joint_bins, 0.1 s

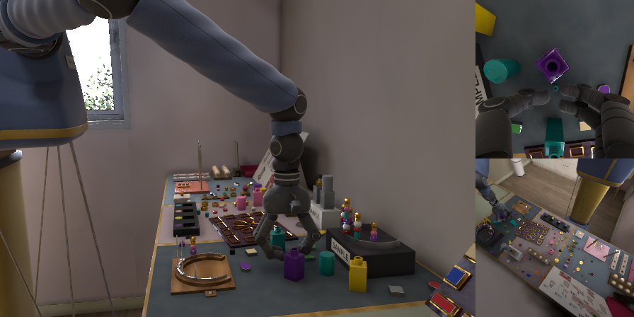R joints 91 65 -120 90 -61 0 -55, 694 -617 29, 0 -1 -100, -99 17 -1, 15, tips 0 -20 159, 15 18 160, -15 18 160. Torso joints 803. Camera 384 -1392 393, 24 96 -15, 97 -24 -1

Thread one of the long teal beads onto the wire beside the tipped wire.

126 127 128 127 130 128 128 25 128 128 128 128 128 128 128 128 128 128
